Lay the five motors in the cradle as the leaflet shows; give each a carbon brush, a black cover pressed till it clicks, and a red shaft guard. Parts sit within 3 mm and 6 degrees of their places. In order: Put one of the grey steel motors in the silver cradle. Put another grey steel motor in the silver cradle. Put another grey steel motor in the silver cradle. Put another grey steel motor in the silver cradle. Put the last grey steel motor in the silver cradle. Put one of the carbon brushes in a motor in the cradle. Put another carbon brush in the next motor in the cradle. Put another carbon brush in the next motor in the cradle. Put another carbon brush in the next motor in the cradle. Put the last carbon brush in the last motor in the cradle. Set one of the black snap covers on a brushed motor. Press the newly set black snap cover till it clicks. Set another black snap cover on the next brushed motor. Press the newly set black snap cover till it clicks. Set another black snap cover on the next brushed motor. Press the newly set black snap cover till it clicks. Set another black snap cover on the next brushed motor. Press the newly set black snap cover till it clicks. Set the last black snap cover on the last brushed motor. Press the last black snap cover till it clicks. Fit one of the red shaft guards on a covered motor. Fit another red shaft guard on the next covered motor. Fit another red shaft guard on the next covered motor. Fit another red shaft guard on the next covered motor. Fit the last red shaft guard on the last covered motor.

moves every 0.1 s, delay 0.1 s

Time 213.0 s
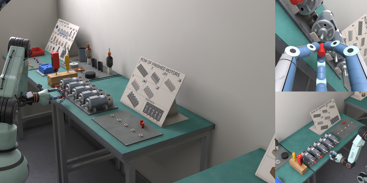C521 R391716793584515551551450430010t500489646i513507646m489507646e353626731

Ri492496496m507495496
hold
R503500503501499499500
R508501506502497497500
R510502506502497497500
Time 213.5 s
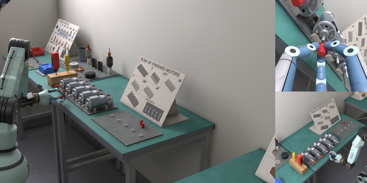C521 R392716794584513553552451430010t500489646i512508646m489506646e355627731

R508501504
R505500503
R504500503
R505500503
R505500503
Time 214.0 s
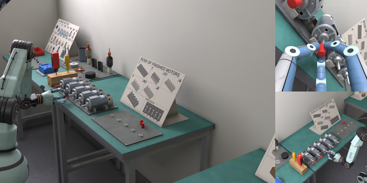C521 R395716796583511555553450431010t500489646i512508646m489506646e357628732

R504500502
R502500501
hold
hold
hold
